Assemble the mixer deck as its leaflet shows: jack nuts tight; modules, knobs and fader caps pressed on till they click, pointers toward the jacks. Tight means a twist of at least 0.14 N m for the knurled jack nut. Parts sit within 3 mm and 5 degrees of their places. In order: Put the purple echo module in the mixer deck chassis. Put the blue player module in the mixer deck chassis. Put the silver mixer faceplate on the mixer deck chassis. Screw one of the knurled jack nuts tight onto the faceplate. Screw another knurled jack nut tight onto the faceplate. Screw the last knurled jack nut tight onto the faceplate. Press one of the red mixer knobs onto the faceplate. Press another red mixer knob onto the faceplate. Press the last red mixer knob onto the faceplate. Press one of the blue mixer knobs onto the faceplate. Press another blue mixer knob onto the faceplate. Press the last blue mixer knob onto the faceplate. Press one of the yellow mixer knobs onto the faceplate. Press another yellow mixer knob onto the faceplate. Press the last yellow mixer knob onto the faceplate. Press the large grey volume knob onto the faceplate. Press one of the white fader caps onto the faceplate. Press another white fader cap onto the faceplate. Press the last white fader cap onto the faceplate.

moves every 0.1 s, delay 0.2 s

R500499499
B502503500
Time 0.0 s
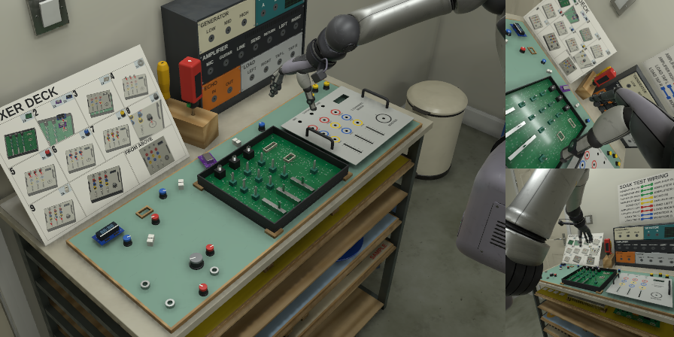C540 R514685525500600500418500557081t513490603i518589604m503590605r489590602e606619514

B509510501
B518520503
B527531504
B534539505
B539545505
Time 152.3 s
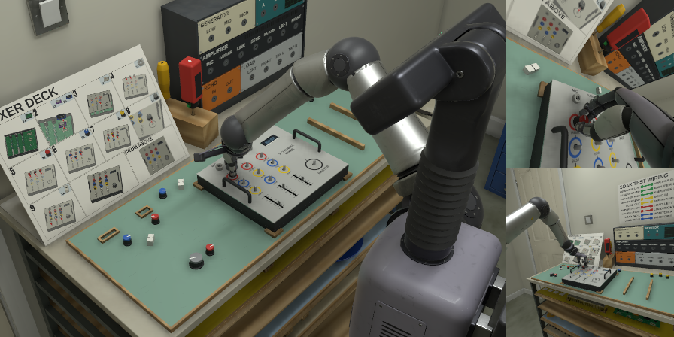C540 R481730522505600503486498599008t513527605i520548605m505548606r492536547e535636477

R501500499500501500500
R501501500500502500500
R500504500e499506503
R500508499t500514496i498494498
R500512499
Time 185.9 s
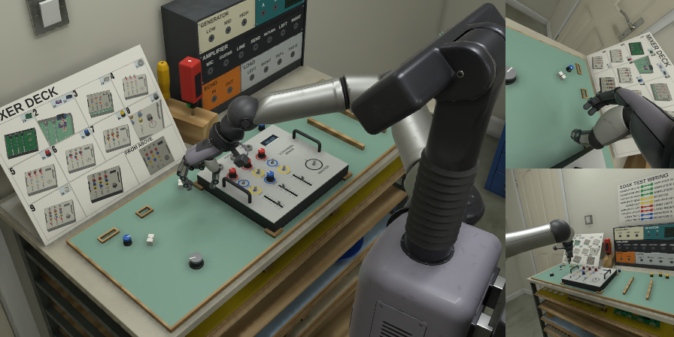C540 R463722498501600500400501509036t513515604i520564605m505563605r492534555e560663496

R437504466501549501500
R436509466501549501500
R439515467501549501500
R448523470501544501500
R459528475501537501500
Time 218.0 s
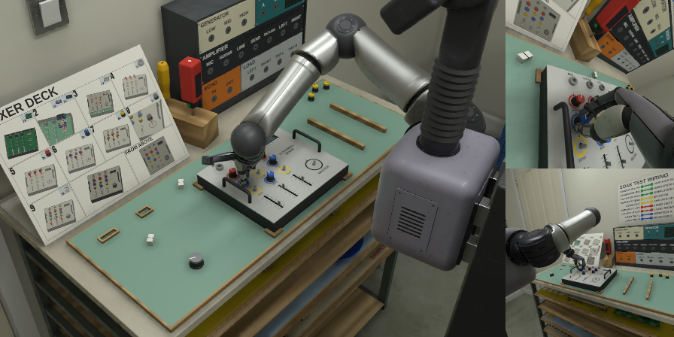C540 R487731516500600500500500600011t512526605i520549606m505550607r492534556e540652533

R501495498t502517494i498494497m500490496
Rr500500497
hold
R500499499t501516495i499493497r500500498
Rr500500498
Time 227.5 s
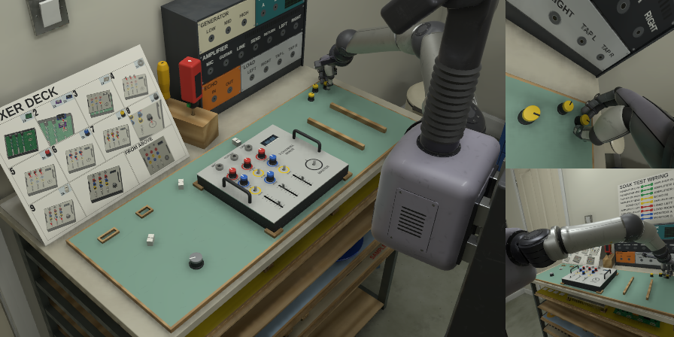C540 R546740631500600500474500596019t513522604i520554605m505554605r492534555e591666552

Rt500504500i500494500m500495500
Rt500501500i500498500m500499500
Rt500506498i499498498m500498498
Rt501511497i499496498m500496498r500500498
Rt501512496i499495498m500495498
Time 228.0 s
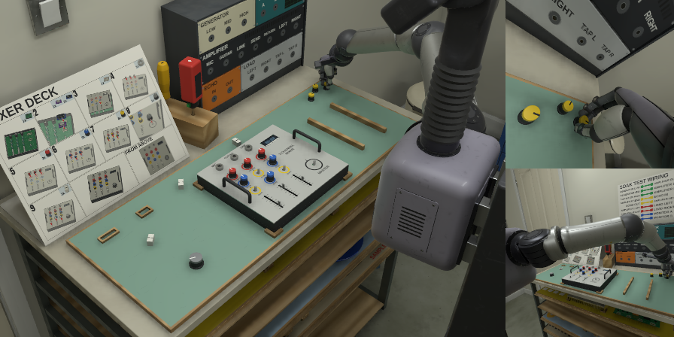C540 R546740631500600500474500596011t513525605i521548606m505549606r492534555e591666552

Rr500500497
R500493498t501516495i498491497m499492496
R499484497t502517494i498490496m499491495r500500498
R497471489500496500500m499490495r500500498
R492458476500488500500t502517494r500500498
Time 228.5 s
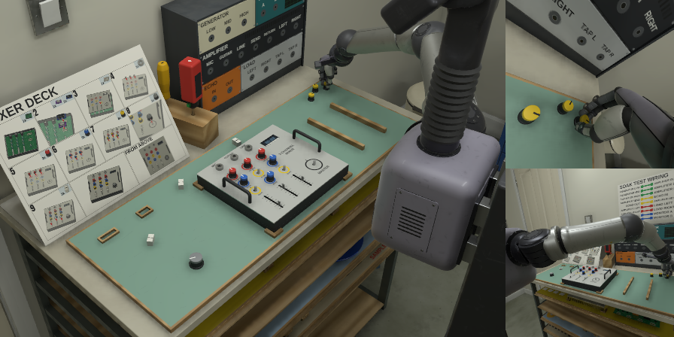C540 R546740631500600500474500596009t513527604i520548605m505549605r492534552e591665552

R487454459500479500500m500491496r500500498
R482458444500470500500i497492497r500500498
R477469433500463500500r500501498
R474480426500460500500
R473488423499458500500
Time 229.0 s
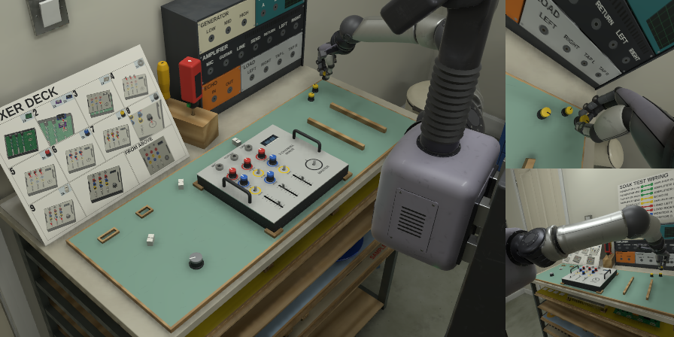C540 R543726621500600500457500590008t513527604i521547605m506549605r492534549e604662548

R473493422499458500500e523539490
R473496422500458500500r499501499e514527493
R474498422500458500500
R475500422499458500500
R475499422499458500500
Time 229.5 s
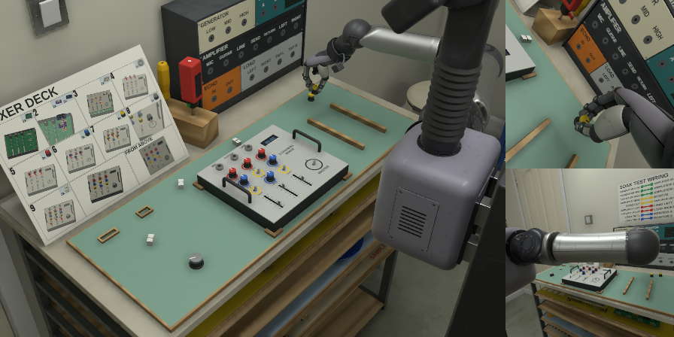C540 R533720591500600500415500553008t513527604i520547605m506549605r492535548e618676544

R475500422499458500500
R474501421499458500500
R474503422499459500500
R474505422499459500500
R476508426499461500500
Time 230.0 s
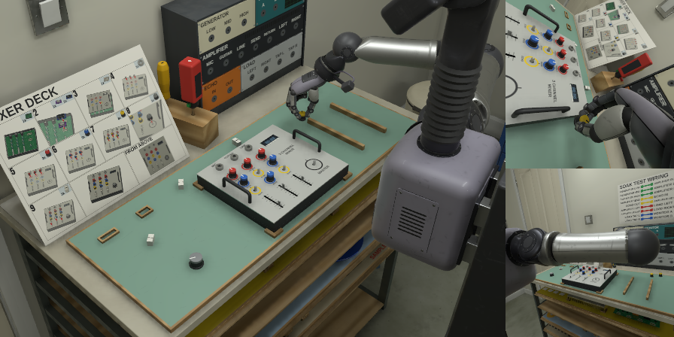C540 R522720560500600501400500497008t513527604i520547605m506549605r491536547e617674544

R479512433499464500500
R483515448499472500500
R489515465499482500500
R493513480499491500500
hold
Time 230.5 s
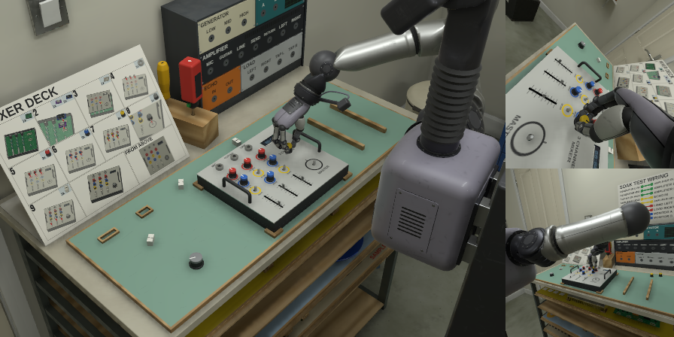C540 R513724533500600501415501447008t513527604i520547605m506549605r491536547e602658548

hold
hold
R500500499t500518493r500501500
hold
hold
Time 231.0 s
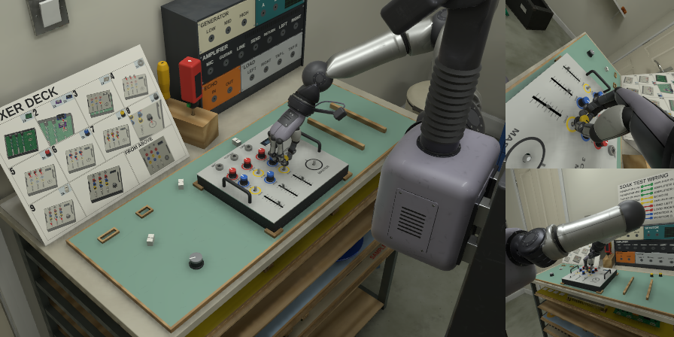C540 R511727528500600500419500441008t513527604i520547605m506549605r491536547e597657549

hold
hold
R500500500
hold
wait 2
R499501499499498501500
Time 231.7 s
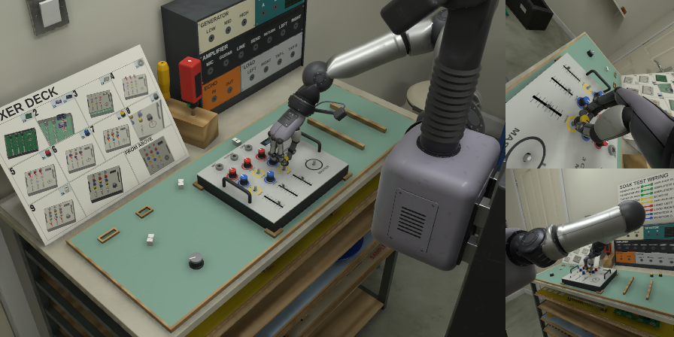C540 R511727528500600500419500441008t513527604i520547605m506549605r491537547e597657549

R499503499498497501500
R499505499498497501500
R500506499
R500507499
R500507499
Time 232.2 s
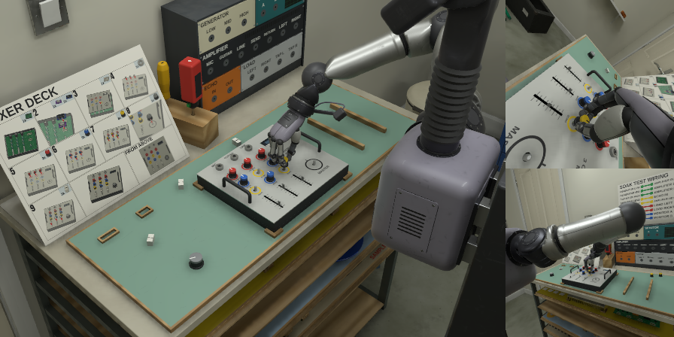C540 R511728528499600498421498439008t513527604i520547605m506549605r491537547e597658550

hold
hold
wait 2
R500500499
R500501500500501500500
R500505500
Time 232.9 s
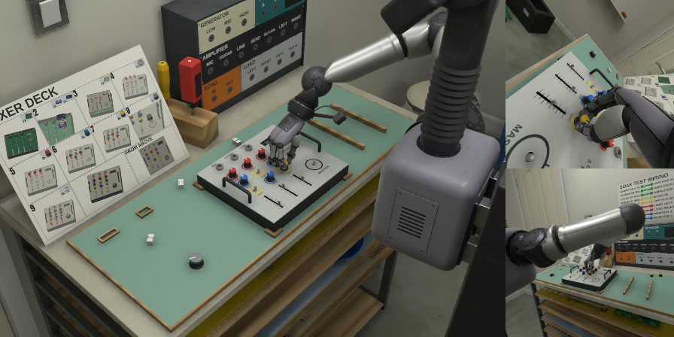C540 R511731528499600498421498439008t513527604i520547605m506549605r491537547e596659550

R500509499
R500512499
R500516499
R501515500
R501512500
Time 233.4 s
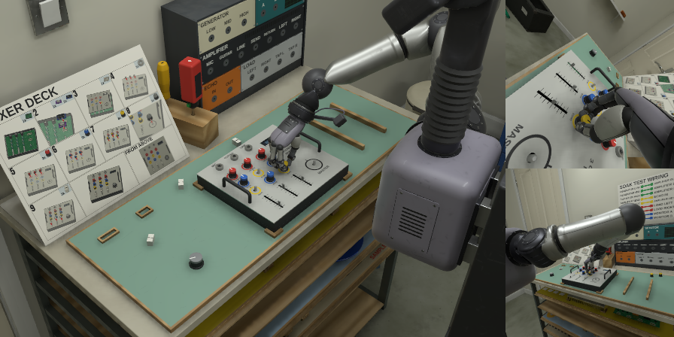C540 R511732528498600498420498439007t513527604i520546605m506548605r491537547e596659550

R501503501500500499500
R501496501
R500494500
R500495500t502517495i498491497
hold
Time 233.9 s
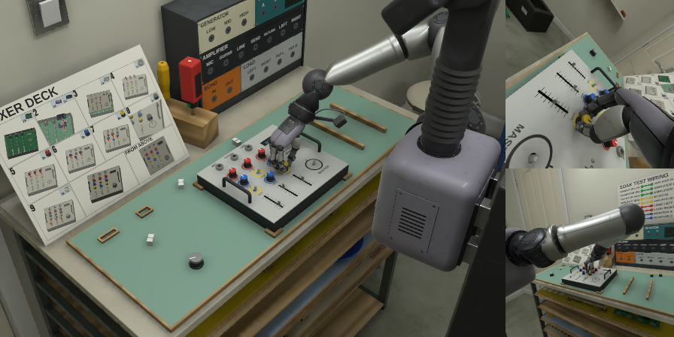C540 R511732528499600498420498440007t513528604i520546605m506549605r491537547e596659550

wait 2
R500498499t501513496i499492497m499492497
R500498500t500504499i500497499m500497499
R500490501501500500500t500499500i500501500m500501500
R501480506502502499500t500498500i499502500m500502500
R505473519502512499500t500497499i499503499m500503499
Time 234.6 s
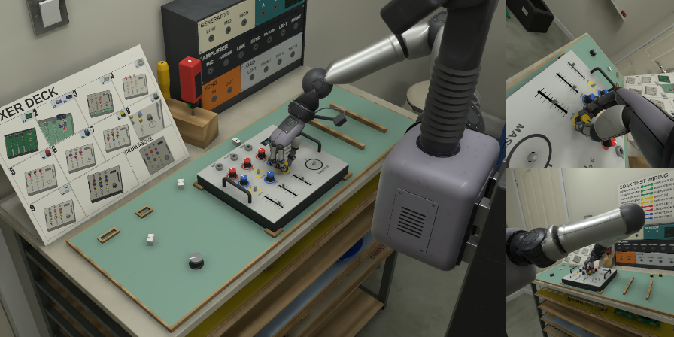C540 R511732528499600498420498439009t513527605i520548606m506550606r491537547e596659550

R510472534501524499500t500496500i499502499m500504499
R514480548500534499500t500489500i500513500m500511500r500499503
R516487557500539499500i500513500m500510500r501497505
R516494562500541499500i500509500r501498505e532534493
R516498564500542500500r500499505e528539492
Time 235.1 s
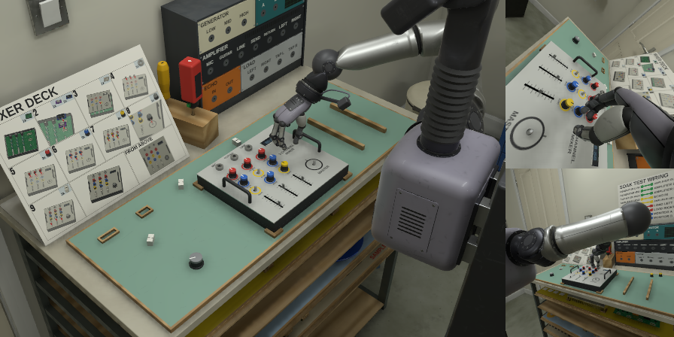C540 R515722540500600500408500462027t513519604i520558606m506559606r491536549e605659548

R517500565500543500500r500500504
R518501566501543500500
R517500566501543499500
R517500566501543499500
R517499566501543499500
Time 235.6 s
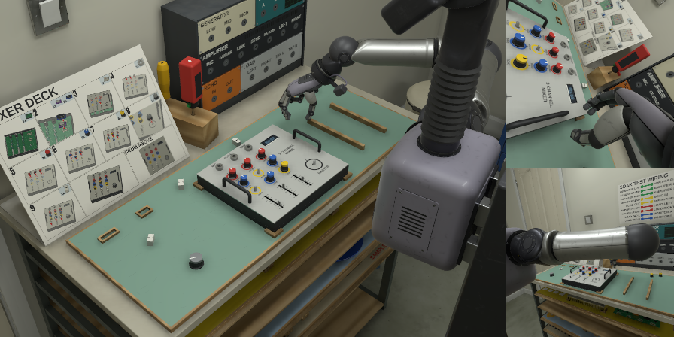C540 R521722563500600499401500514036t513515604i520564606m506563605r492534555e616673545

R517500565501543500500
R517500565501543500500
R517501565501543500500
R517503565501543499500
R517506565501543499500
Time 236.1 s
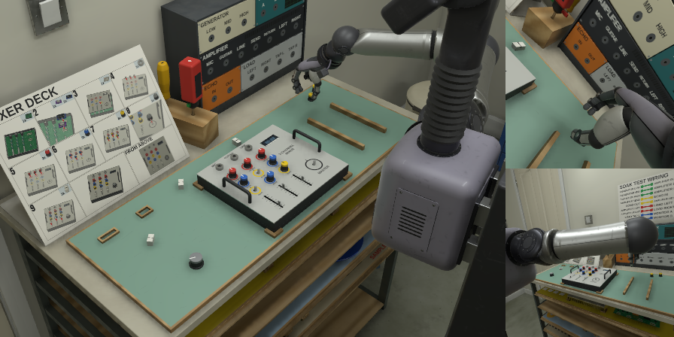C540 R529722593499600499430501572036t513515604i520564606m506563605r492534555e614669546

R517510565501543499500
R515516562501542499500
R512523552501537499500
R508528540502531500500
R504527525502520500500
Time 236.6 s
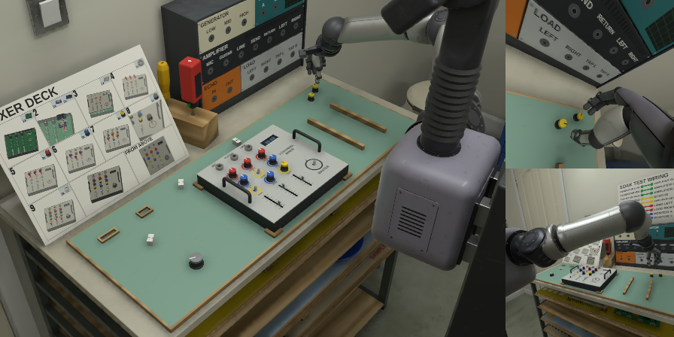C540 R536726619500600498483502599036t513515604i520564606m506563605r492534555e597657549

R502522513
R500514504
hold
hold
hold
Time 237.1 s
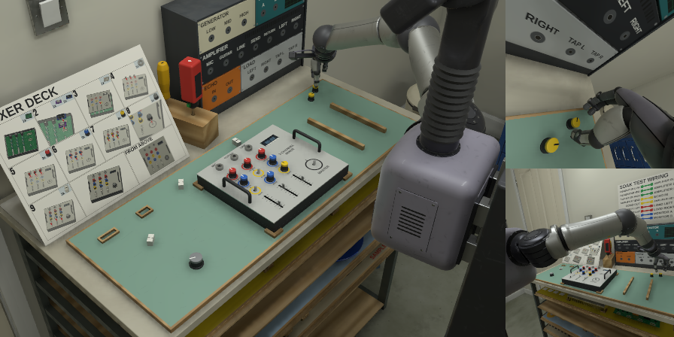C540 R538735628500600500506500600036t513515604i520564606m506563605r492534555e582661551

hold
R501508498500497500500t500505500i500494500m499495500
R501514498500494500500
R501516498500494500500t500505500i500493500m500495500
R500511499500496500500t500504500i500493500m500495500
R500506499t500504500i500493500m500495500
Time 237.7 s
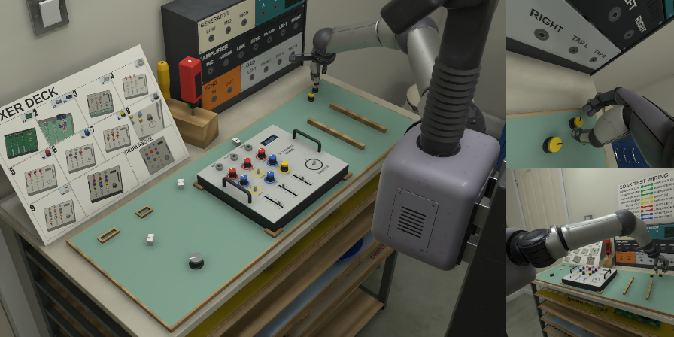C540 R538738628500600500503500600029t513518604i520559606m505560605r492534555e582662551

Rt500504500i500493500m500495500
Rt500504500i500493500m500495500
Rt500504500i500493499m500495500
Rt499504500i500493499m500495500
Rt499500500i500498499m500494500
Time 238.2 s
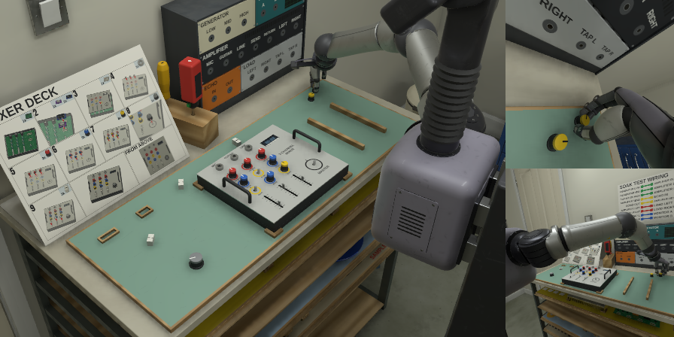C540 R538741628500600500500500600015t513524604i520549606m505552605r492534555e581663552

Rm500496500
Rt501507499i499497499m500498499
Rt502513497i499495499m500498498r500500498
Rt502512497
R500494498t502513496i498493497m500495497r500500498
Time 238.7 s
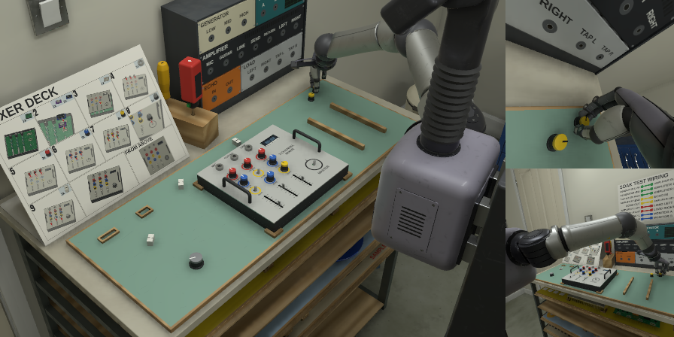C540 R538741628500600500500500600011t512523605i520546605m505547606r492534555e581663552

R499485497t501513496i498492497m499493497r500500498
R495472487500499500500r500500498e516486498
R490460471500498500500t502513496m499493497r500500498
R482457451500496500500r500500498
R477463434500495500500t502514496r500500498
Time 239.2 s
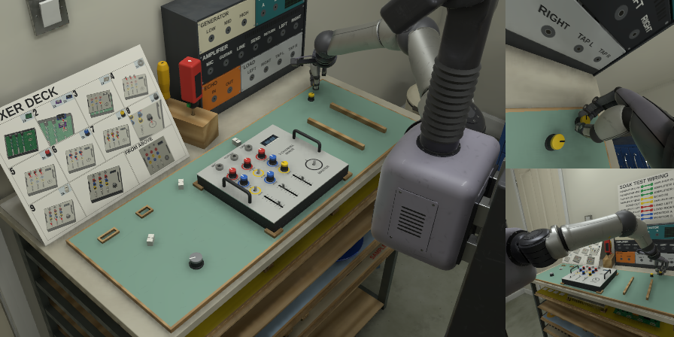C540 R538737627500600500500500600008t512526604i520545606m505548605r492534552e583661551

R472473422500494500500t502516494i498491496m500493496r500500498e525480492
R469484416500493500500t502518494m500492496r500500498e516485493
R469491414500492499500i497490496r500501498e505487495
R469496414500492499500t502518494e494486496
R469498413499493499500e484484496
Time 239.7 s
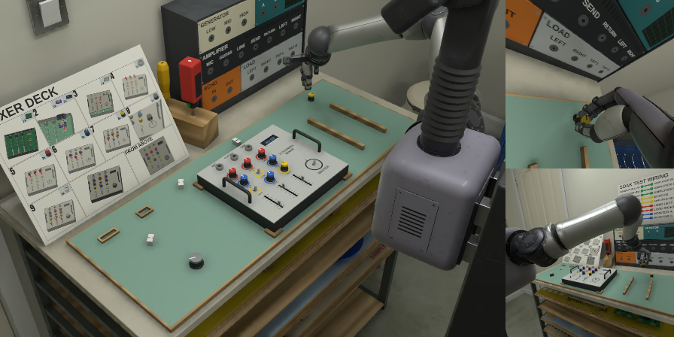C540 R528724602500600500493500600007t512527604i521545605m505548605r492534549e594652548

R468499413499493500500e475483496
R468500413499493500500r500501499
R469500413499492500500
R469500413499492500500
R469500413499493500500e445483485
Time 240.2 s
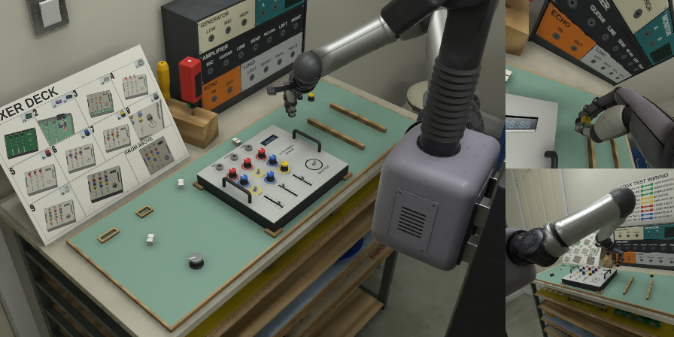C540 R516723568500600500483500599007t512527604i519545606m505548605r492535547e588645547

R469501413500493500500e440486481
R469502413500493500500e437490476
R471504418499493500500e438494472
R474506426499493500500e444498471
R480508441e454502475
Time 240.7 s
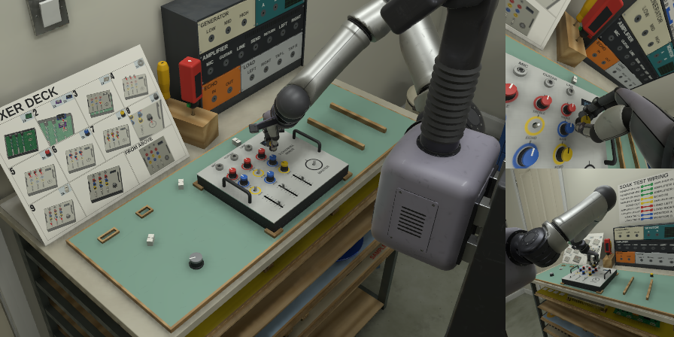C540 R503723533500600501473499596007t512527604i519545606m505548605r492536547e565638540

R486509459499496500500
R492508477
R496505489
hold
hold
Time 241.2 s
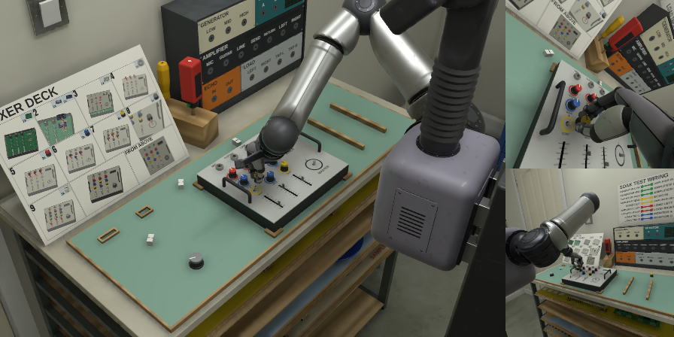C540 R495726511500600500466500594007t512527604i519545606m505548605r492536547e547638531

hold
R499502500501512502500
R499504500502521504500
R498506499502521504500
R499507499
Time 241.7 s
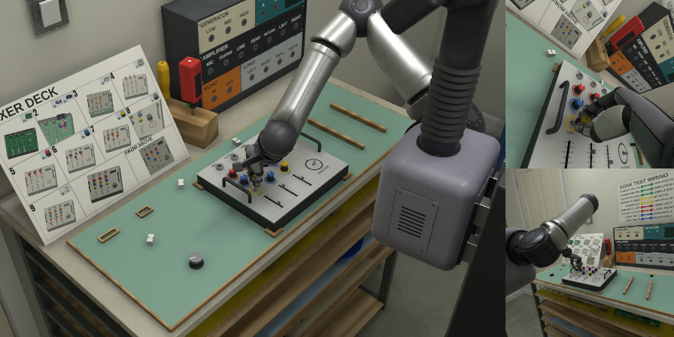C540 R494727510499600500471500596007t512527604i519545606m505548605r492536547e546639530

R500508499
R501507499
R500505499
hold
hold
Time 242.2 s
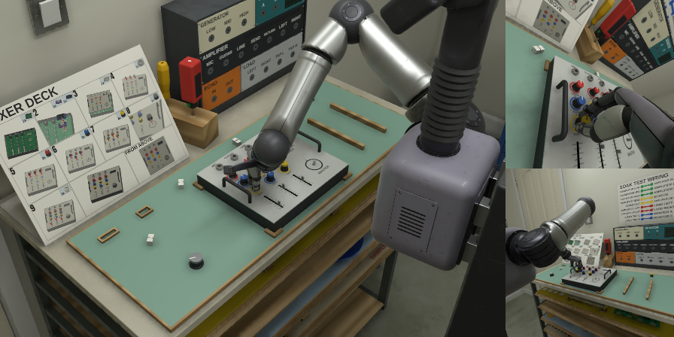C540 R494730510497600501486498599007t512527604i519545606m505548605r492536547e541641527

hold
R501500500500499500500
R501501500500497500500
R500504500
R500508499e497507501
R500512499e495510501
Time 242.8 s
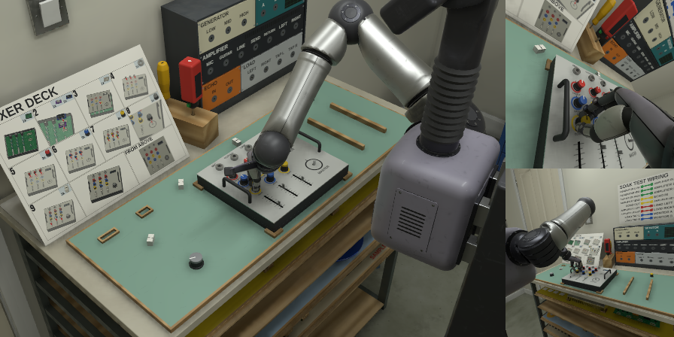C540 R494731510496600501484498599007t512527604i519545606m505548605r492536547e541641527

R501515499
R501516499
R501513499
R501504499
R501495499
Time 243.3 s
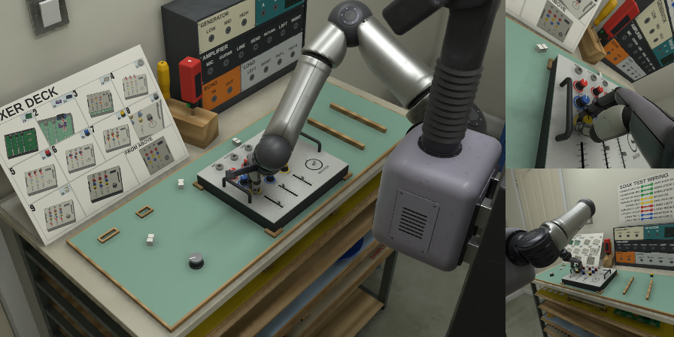C540 R493733510495600502483497599007t513527604i519544605m505548605r492536547e540643528

R501494499
R501495499
hold
hold
R501498499t501514495i499493497m500494497
Rt500505499i500498499m500498499
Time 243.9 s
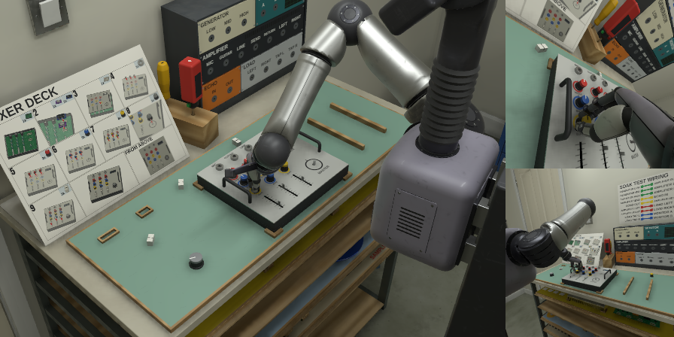C540 R493732510497600501483498599007t513527604i519545605m505548605r492536547e541642528

R501488500499500498500t500499500i500501500m500501500
R502477505499500496500t500498500i500502500m500502500
R509470524499499496500t500497500i499503500m500503500e531486516
R517470545499497498500t500497500i499504500m500504500e549488527
R526480566499496499500t500490500i499515500m500511500r500499504e565494536
R531489578500495500500t499492500i500515500m500512500e573502537
R534496584500494500500r500499504e576510533
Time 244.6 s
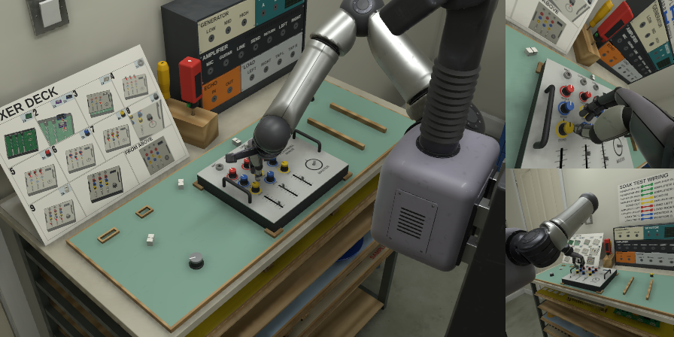C540 R496725516500600500482500598015t513523605i519548606m505552605r492536547e549638532

R534499586500494500500r500499504e577517528
R534500587500494500500i501502500r500499504e576522522
R535500587501494500500m501500500r500499503
R535500587501493500500r500500502
R534500587501493500500
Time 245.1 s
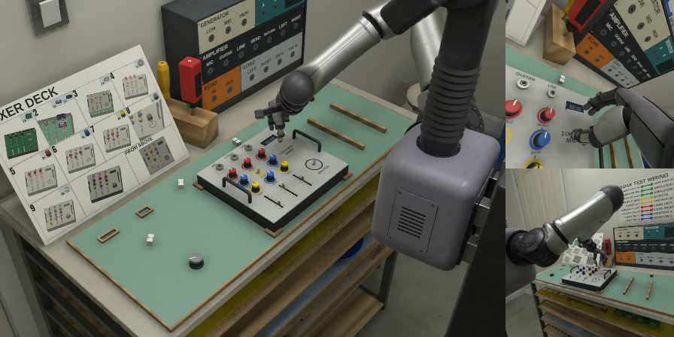C540 R509722550500600499475501597036t513515605i519563606m505564605r492534553e579642545

R534501587501493500500e542528503
R534503587501494499500e530526502
R534507587501494499500
R533513584501494500500
R529522574501495500500
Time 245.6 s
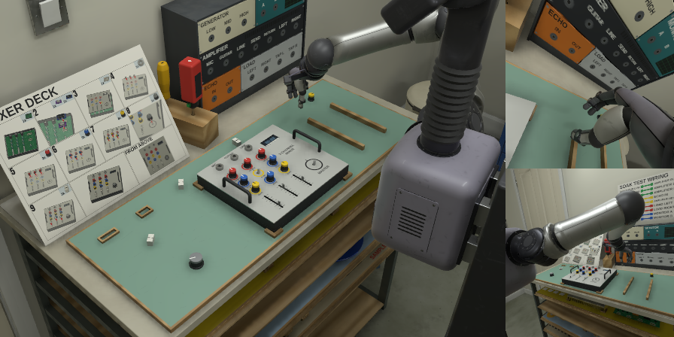C540 R523722586500600499466501594036t512515605i520564606m506563605r492534555e600652547

R523529559501496500500
R515529538501497500500
R507524520
R502514507
hold
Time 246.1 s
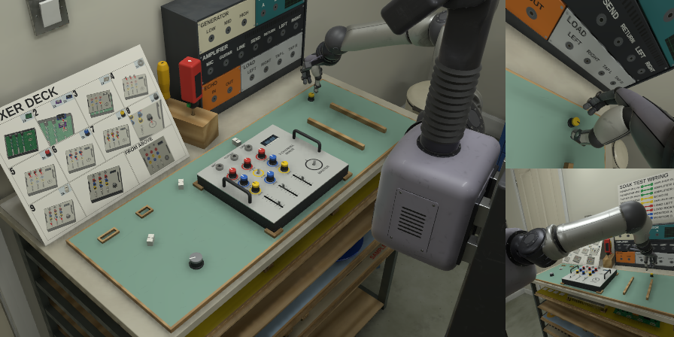C540 R534731614501600499459501591036t512515605i520564606m506563605r492534555e598658549

R499501499501500500500
hold
hold
hold
R499507499500499500500t500506500i500494500m500495500
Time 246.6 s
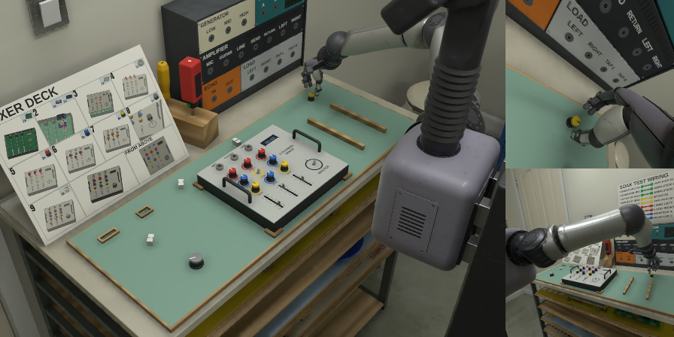C540 R535735617500600500459500591036t512515605i520564606m506563605r492534555e596659550

R498515498
R498517499500499500500t500506500i500493500m500495500
R499512499t500505500i500493500m500494500
R500506499t500505500i500493500m500495500
Rt500505500i500493500m500494500
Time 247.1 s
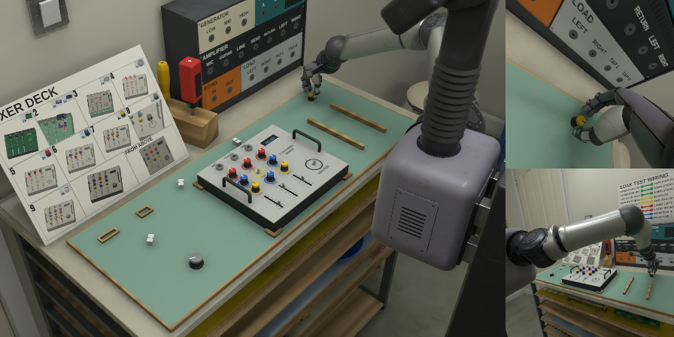C540 R534739616500600500458500591025t513520605i520558606m506559605r492534555e594660550

Rt500505500i500493500m500494500
Rt500506500i500493500m500494500
Rt500501499i500498499m500494499
Rt500505498i499496498m499498498
Rt501510497i498495498m499497498r500500498
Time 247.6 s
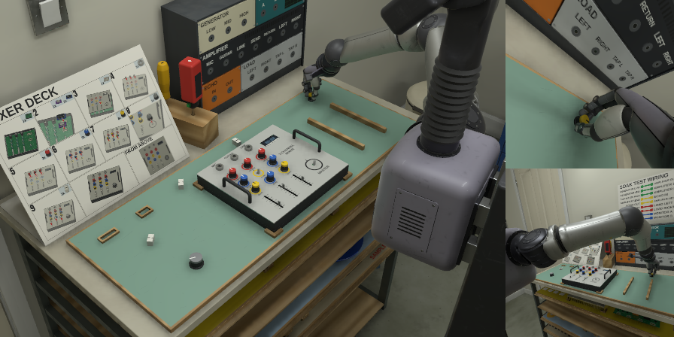C540 R534740617500600500458500591011t513526605i521549607m506551606r492534555e593661551

Rt502515496i498494498m499496498
Rr500500497
Ri499493497
Rt501512496m500494497r500500498
R500497499t501514495i498492497m500493497r500500498
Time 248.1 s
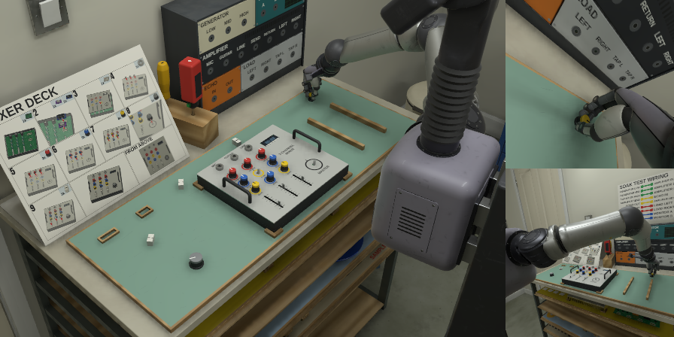C540 R534740616500600500458500591009t513528605i520548606m505550605r492534553e593661551

R499489497t502518494i498491497m500491496r500500498
R497479493500498500500t502518493i498490496r500500498
R492466480500491500500r500500498e524495495
R487459465500482500500r500501498e534498493
R479461449500472500500e537504492
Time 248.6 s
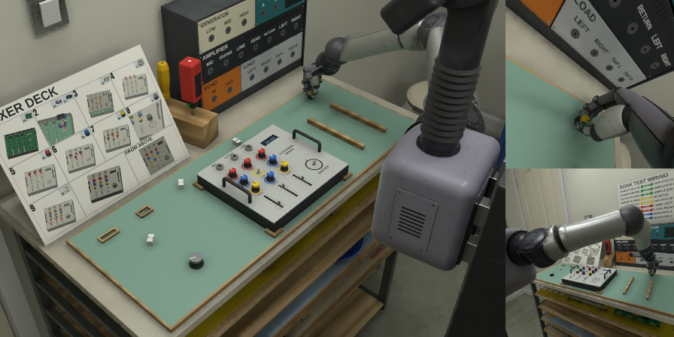C540 R534738616500600500457500590008t513528604i521547606m505550605r492534550e594660550

R474469437500465500500r500501499
R471480429500460500500
R469487426500458500500
R469493424499457500500r500501499
R469497424499458500500
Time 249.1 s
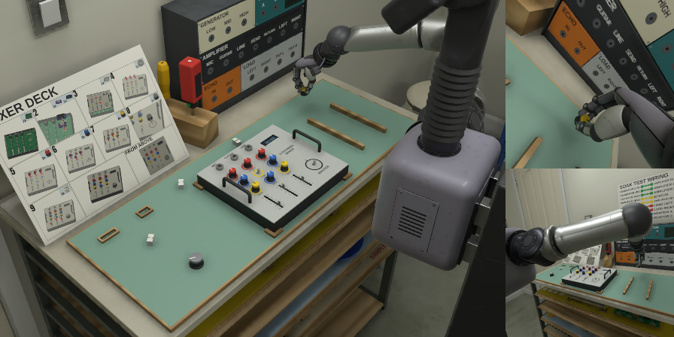C540 R527725600500600500432500573007t513528604i521547605m505550605r492535548e607661547

R469499424499458500500
R469500424499458500500e482490504
R469500424499458500500e475489505
R469501423499457500500
R469502423499457500500
